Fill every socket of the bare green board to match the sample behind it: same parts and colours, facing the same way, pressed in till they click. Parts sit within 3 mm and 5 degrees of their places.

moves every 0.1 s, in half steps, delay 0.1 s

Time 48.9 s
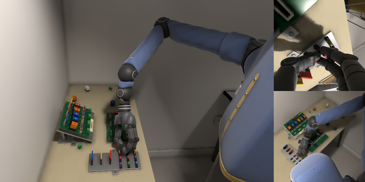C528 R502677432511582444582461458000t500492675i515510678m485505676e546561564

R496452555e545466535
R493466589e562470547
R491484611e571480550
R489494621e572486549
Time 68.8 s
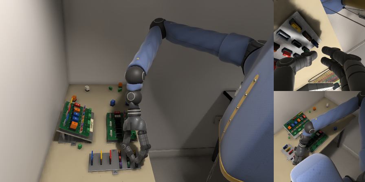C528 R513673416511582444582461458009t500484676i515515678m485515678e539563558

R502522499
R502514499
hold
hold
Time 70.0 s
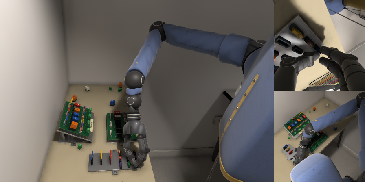C528 R513678416511582444582461458000t500490677i515510679m485509678e539567558

Rt500507496i500493497m500497498
Rt500511495i500490496m500495497
hold
Ri500490496m500495498
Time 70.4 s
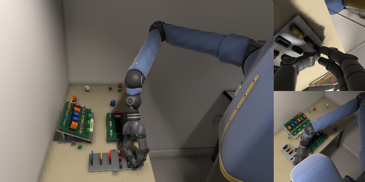C528 R513678416511582444582461458000t500492675i515510678m485506676e539567558

hold
Ri500489495
R500490497
R500474497
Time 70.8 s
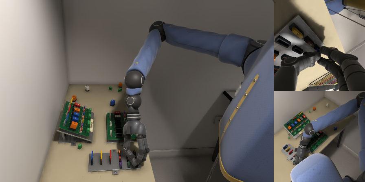C528 R513677416511582444582461458000t500492675i515510678m485505676e539567558

R497460513e514466514
R494452539
R489458571
R482476601
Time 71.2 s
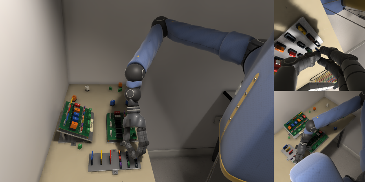C528 R512669421510582444582461458000t500492675i515509678m485505676e542560561

R475490617500500500500e578480560
R473496621e576480554
R473496621e575482552
R476498621501500502500e571484542
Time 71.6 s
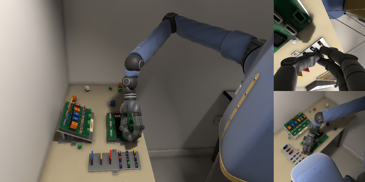C528 R507668446510582443582461458000t500492675i515509678m485505676e558556573

R475496623e566484536
R476498621e558486529
R475496620e551484527
R475498617
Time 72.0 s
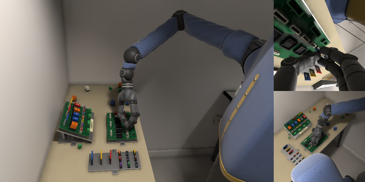C528 R502667471509582443582461458000t500492675i515509678m485505676e572552582

R478502602503500500500
R485510575
R492508543
R497504515
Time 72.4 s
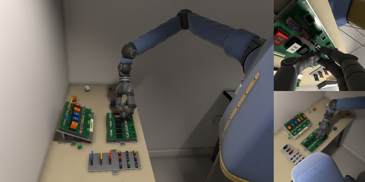C528 R498669491509582443582462458000t500492675i515509678m485505676e580551585

hold
R500498497
hold
R502500499
R504508499
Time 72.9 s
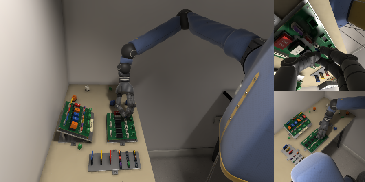C528 R497669492509582444582462458000t500492675i515509678m485505676e580551585

R504512499
R504514499
R503510497
hold
